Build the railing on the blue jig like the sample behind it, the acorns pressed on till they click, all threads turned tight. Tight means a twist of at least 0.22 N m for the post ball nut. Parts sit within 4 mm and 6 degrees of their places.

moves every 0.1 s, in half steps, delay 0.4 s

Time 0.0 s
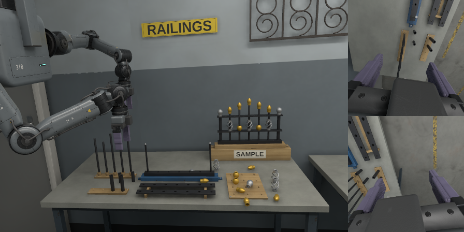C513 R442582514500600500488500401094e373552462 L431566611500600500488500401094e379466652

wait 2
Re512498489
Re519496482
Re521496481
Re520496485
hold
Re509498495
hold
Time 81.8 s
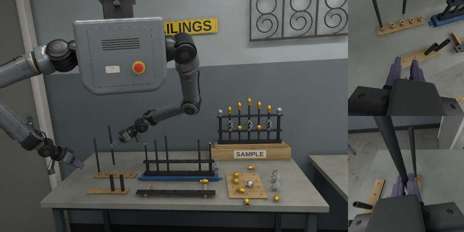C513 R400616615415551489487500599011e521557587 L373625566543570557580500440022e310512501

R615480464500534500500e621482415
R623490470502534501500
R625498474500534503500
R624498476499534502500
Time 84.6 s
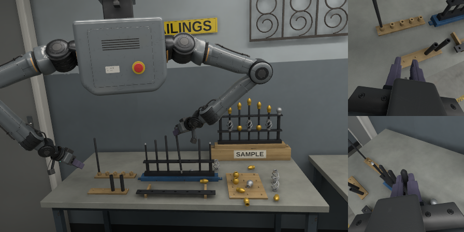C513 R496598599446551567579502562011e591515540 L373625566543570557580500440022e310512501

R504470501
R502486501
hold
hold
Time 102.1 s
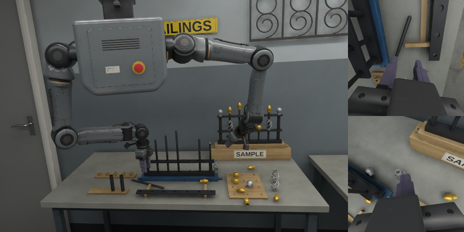C513 R568625610462569561585500552000e594503549 L455640576503600509464509407036e377572526

L497520500
hold
hold
hold
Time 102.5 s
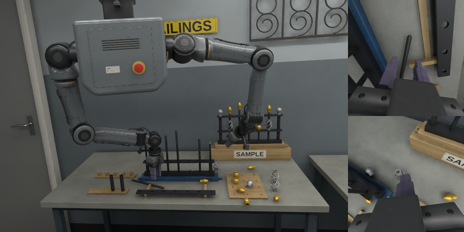C513 R568625610463570561585500552000e594502549 L467654578497600502449500414036e393571536

L500514500
L500530500
L502540501
L502542501
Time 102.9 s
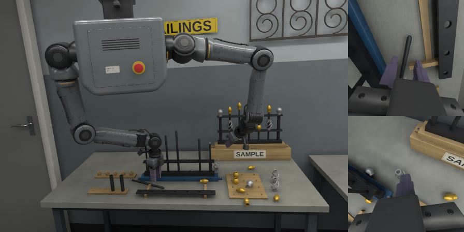C513 R568625610462570561585500552000e594502549 L466655578497600502449500414036e393571537

L501534498
L498524499
L500512500
hold
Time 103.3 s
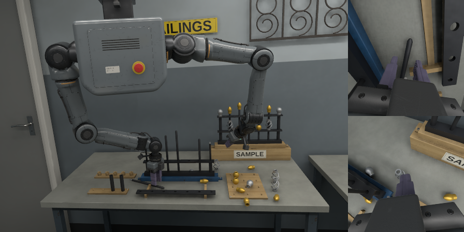C513 R568625610462570561585500552000e594502549 L467662578497600502449500414036e395571539

L500500500
hold
L500500500500500500464
L500500500
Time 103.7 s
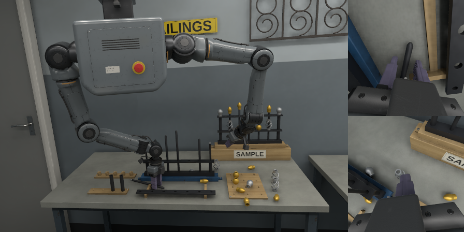C513 R568625610462570561585500552000e594502549 L467667578497600502449500414036e397570540

hold
hold
hold
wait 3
L500498500
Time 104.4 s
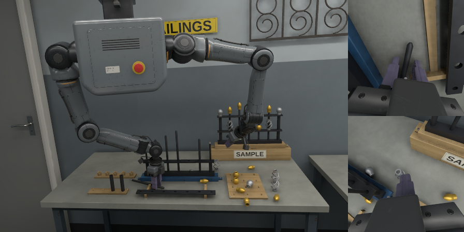C513 R568625610462570561585500552000e594502549 L467667578497600502449500414023e397570540

L500490500
L500480500
L500470500
L500464500
L500458500500500500500
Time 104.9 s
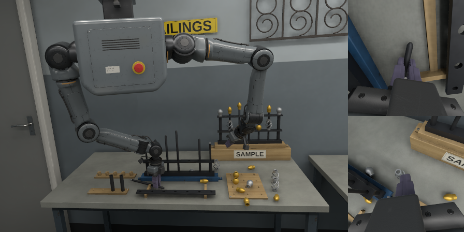C513 R568625610462570561585500552000e594502549 L467667578497600502449500414011e397570540

L500456500
L500464500
L502476501
L500488500
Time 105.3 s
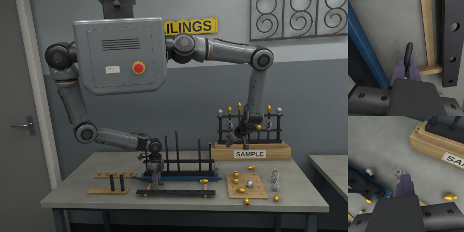C513 R568625610462570561585500552000e594502549 L467662578497600502449500414011e395571538

hold
hold
hold
hold
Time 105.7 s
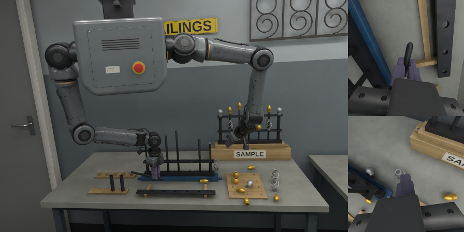C513 R568625610462570561585500552000e594502549 L467653578497600502449500414011e393571536

Le500498513
Le499496524
Le499494527
Le500494528
L502494501e503496525
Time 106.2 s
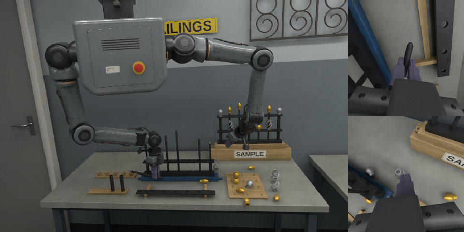C513 R568625610462570561585500552000e594502549 L467653578497600502449500414011e393571536

L502482501e502498507
L508466499498498499500
L522450497495492493500
L534444499491486485500
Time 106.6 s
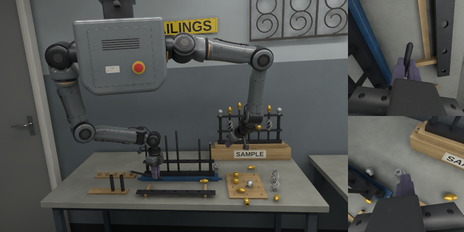C513 R568625610462570561585500552000e594502549 L467653578498600502449500414011e392570541

L536448500489482478500
L531458499489478476500
L531460499490478474500
L531460499491478473500
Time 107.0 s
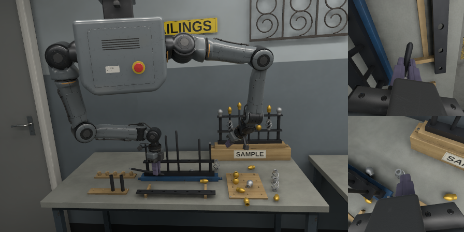C513 R568625610462570561585500552000e594502548 L468648578499600501450500413011e394571539

L532460502493478474500
L532460502493478474500
L533458503494478472500
L532458502496478473500
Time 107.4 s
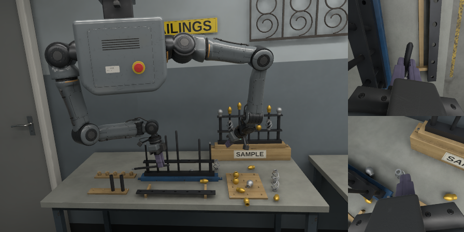C513 R568625610462569561585500552000e594502548 L476636577519598493465500406011e400571528

L530458504497478472500
L530458504497478472500e501498473
L532458505500478472500e487502482
L529458505501478473500e487498474
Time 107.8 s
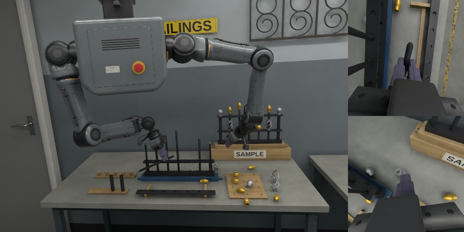C513 R568625610462570561585500552000e594502548 L483627578541591492482500402011e406570518

L530458504500478472500
L530456504502478471500
L529456508505478471500
L528456507505478471500
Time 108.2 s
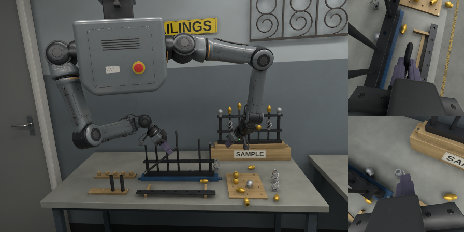C513 R568625610462569561585500552000e594502549 L490618579560580499499500400011e406570511

L528456507504478472500
L528456507507478472500
L528456510510478472500
L525456510510478475500
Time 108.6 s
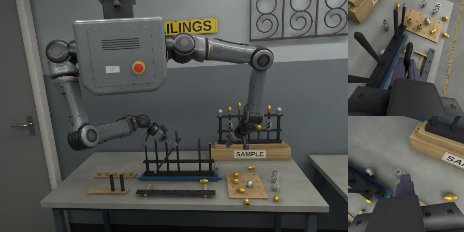C513 R568625610462570561585500552000e594502548 L496610580574567510513500401011e405568503

L526456513510478475500
L526456513511478473500e510486475
L524456514513478474500e498494486
L523458519514478476500e495500496
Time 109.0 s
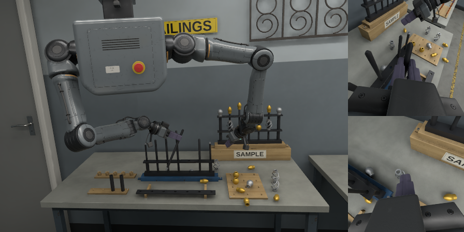C513 R568625610462570561585500552000e594502548 L503599582584546528532500405011e407565494

L522460527514478476500e499506507
L518466535513480477500e501510521
L511482547512484482500e501514537
L507498549509488489500e506512541
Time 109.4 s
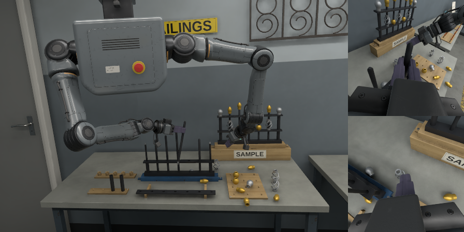C513 R568625610462570561585500552000e594502548 L509589585585526546547500412011e408562489

L502510532504494495500e502510532
L500516513e495508519
L499512502500500500500e494506511
Le498502503
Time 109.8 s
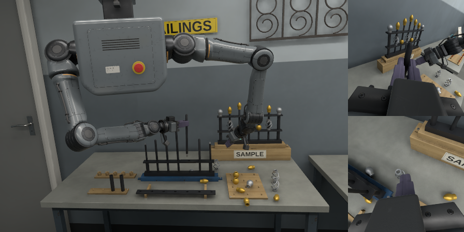C513 R568625610462570561585500552000e594502549 L513583592580507560560500420011e409564494

hold
hold
L500510500
L502520501
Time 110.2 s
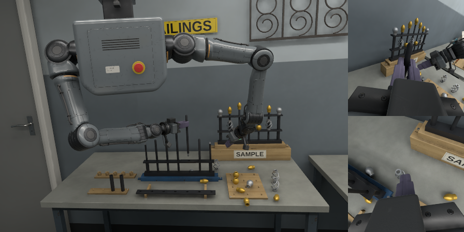C513 R568625610462569561585500552000e594503548 L513585597578504562562500422011e408566499

L502526501
L502530501
L500532500
L501532498
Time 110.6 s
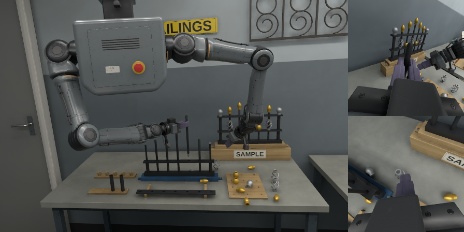C513 R568625610462570561585500552000e594502548 L513586597578504562562500422011e408566499

L501530498
L500532500
L499542502
L500552500
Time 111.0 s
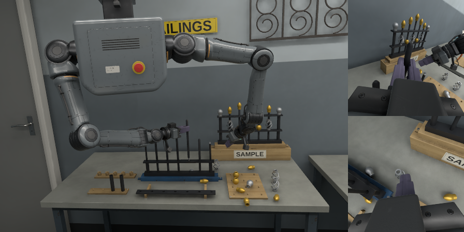C513 R568625610462570561585500552000e594502548 L513592597578504562562500422011e408567502

L500546500
L500536500
L500530500e495506522
L500526500e491506524
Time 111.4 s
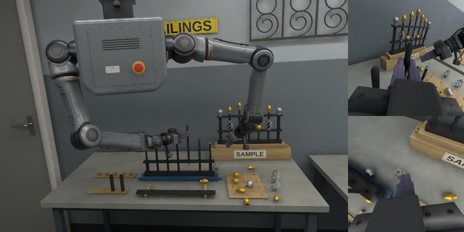C513 R568625610462570561585500552000e594502548 L513601597578504562562500422011e408568505

L500524500e496504518
L500520500
L500510500
hold
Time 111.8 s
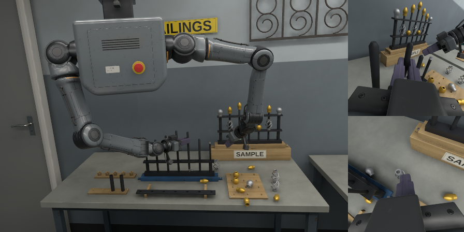C513 R568625610462570561585500552000e594502548 L513609597578504562562500422011e408569509

hold
L500500500
hold
hold
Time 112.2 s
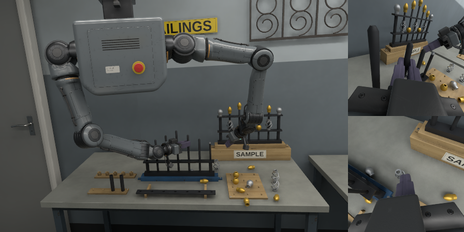C513 R568625610462570561585500552000e594502549 L513613597578504562562500422011e408569512

hold
hold
hold
hold
hold
L500500500500500500527
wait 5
L497500498
L486496489
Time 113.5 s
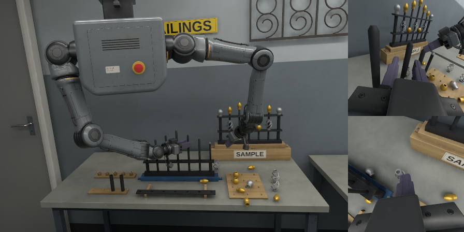C513 R568625610462570561585500552000e594502549 L513613597578504562562500422038e408569512

L471494475
L457490451500502503500
L451488433499504507500
L457496432499506514500
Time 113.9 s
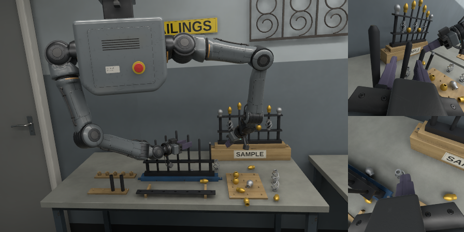C513 R568625610462570561585500552000e594502549 L513613596578504562562500422038e408569512

L461506446498508522500
L445514464496514530500
L423522477495520535500
L413526487497522536500
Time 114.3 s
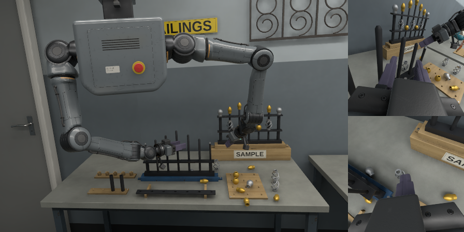C513 R568625610462570561585500552000e594502549 L503611585579508560560502420038e399569501

L413524494497524536500
L414524496497528533500
L410524497496530530500
L410524497495532529500
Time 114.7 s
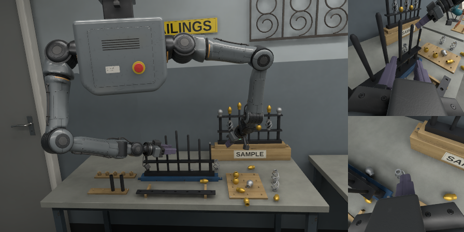C513 R568625610462570561585500552000e594502549 L490615577582528550548513413038e384567494

L411524496494534526500
L410522497494534523500
L410522497493536522500
L411522496492538519500
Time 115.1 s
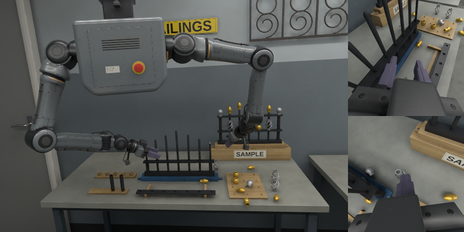C513 R568625610462569561585500552000e594502549 L470620576581550532525520405038e365566500

L411522496492540517500
L410520495489540514500
L410520495488540511500
L410520495488542508500
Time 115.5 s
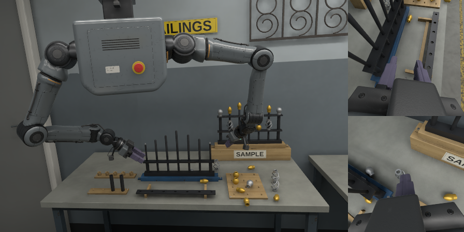C513 R568625610462569561585500552000e594502549 L453624575576564512500518402038e350562514

L410518495486542504500
L410518495486538502500e478466582
L413522494489532501500e472456583
L424526496492520501500e480462558
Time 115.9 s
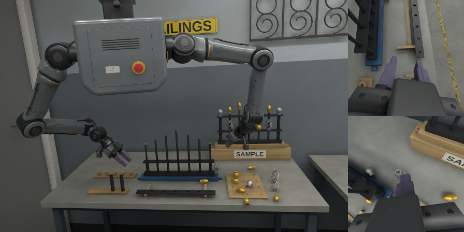C513 R568625610462569561585500552000e594502549 L430629574567572482465509407038e341558530

L448528497496510499500e489476533
L478530495e499490520
L498526496e505500509
L505516497
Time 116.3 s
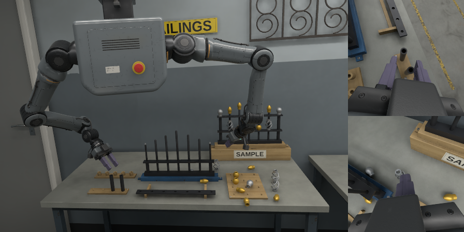C513 R568625610462569561585500552000e594502549 L413633573559571462444502417038e336550546

hold
hold
hold
L504512498500500500505
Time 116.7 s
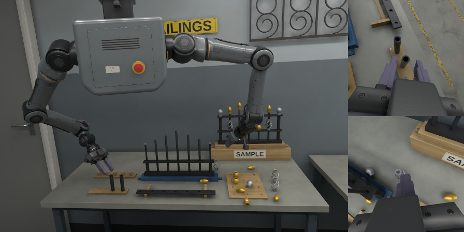C513 R568625610462570561585500552000e594502548 L406639573557570458440500420038e335547551

L509528495
L512538492
L512540492
L509532495
L505524497
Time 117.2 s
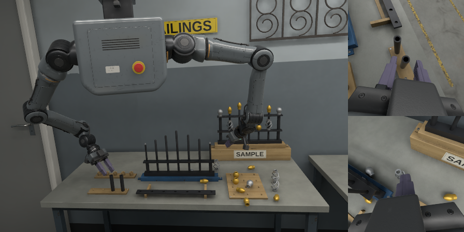C513 R568625610462569561585500552000e594502548 L406641572557570458440500420038e336548552

L502512497
hold
hold
L499500502
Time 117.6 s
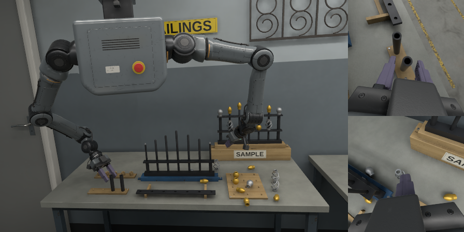C513 R568625610462570561585500552000e594502548 L409649571557570458440500420043e341552553

L499500502500500500460
L500500500500500500460
L500500500500500500460
L500500500500500500462
hold
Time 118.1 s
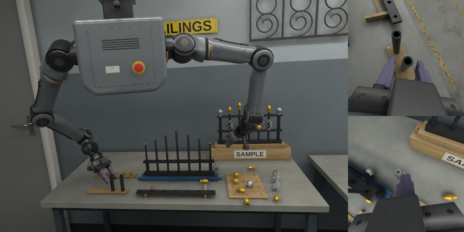C513 R568625610462570561585500552000e594502548 L409650570557570458440500420043e342552553

hold
L500498500
L500488500
L502472501
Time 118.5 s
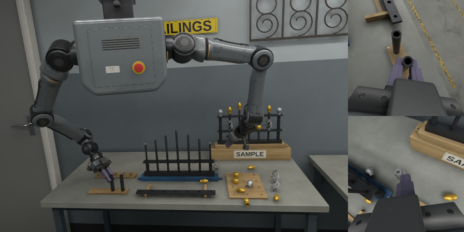C513 R568625610462570561585500552000e594502548 L409650570557570458440500420018e342552553

L506454505500498500500
L517440511500494500500
L534432522500476500500
L549428534498460499500
L556430539498450499500
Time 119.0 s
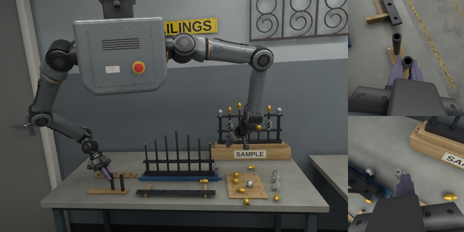C513 R568625610462570561585500552000e594502548 L409647570557571458440500420018e340551552

L558434543500446500500
L559436542500446497500
L558436543500446497500
L556438545500446500500
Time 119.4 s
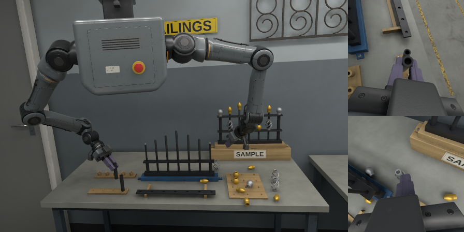C513 R568625610462570561585500552000e594502549 L416633575563571468455500411018e334548546

L556438545500446500500
L555438544501446498500
L553438542501446498500
L553438542501446498500
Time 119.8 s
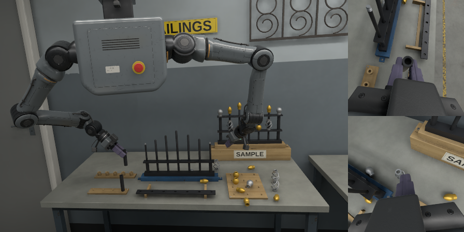C513 R568625610462570561585500552000e594502548 L429619585571570495494500400018e331549536

L553440542500450500500
L547446537500462500500
L542456531500474500500
L528480520
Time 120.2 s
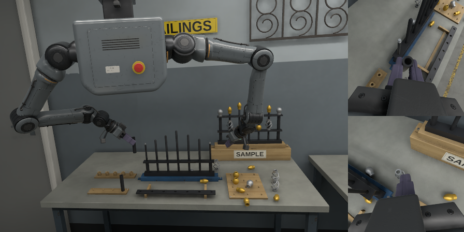C513 R568625610462570561585500552000e594502548 L441605594567570524534500406018e335553530

L515500510501496498500
hold
hold
hold
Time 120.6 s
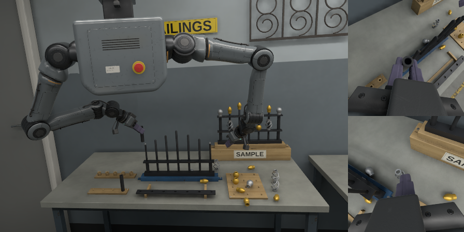C513 R568625610462570561585500552000e594502548 L451594602556571543561500421018e347561530

hold
L500508500
L500514500
L500518500
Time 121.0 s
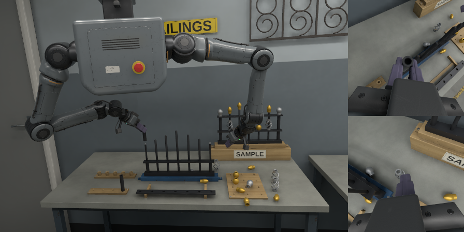C513 R568625610462570561585500552000e594502548 L453594604556570544562500422017e349562530

L500518500
L501518498
L500514497
L498508499
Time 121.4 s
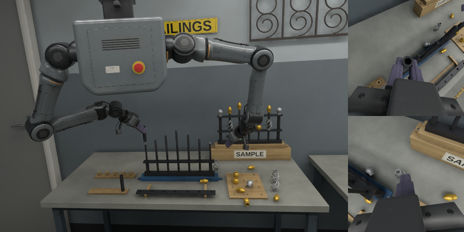C513 R568625610462570561585500552000e594502548 L453595604556570544562500422017e349562530

hold
hold
L500508500
L500520500
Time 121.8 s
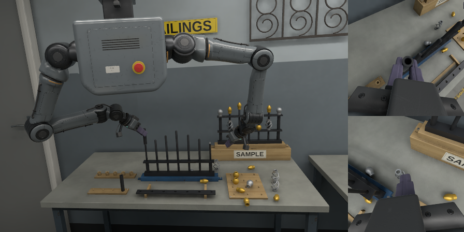C513 R568625610462570561585500552000e594502548 L453599603556570544562500422017e349562528

L500540500
L500558500
L500572500
L500576500
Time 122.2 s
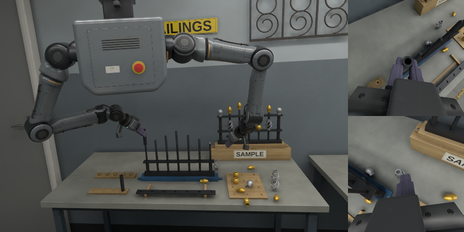C513 R568625610462570561585500552000e594502548 L453600604556570544562500422017e349562528

L500566500
L500548500
L500530500
L500516500
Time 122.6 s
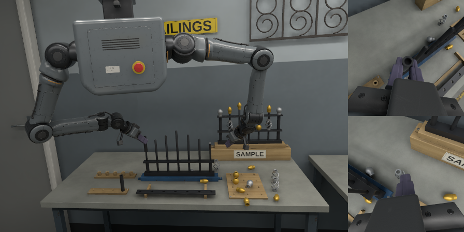C513 R568625610462570561585500552000e594502548 L453610604556570544562500422017e350563526

L500506500
L500502500
hold
hold
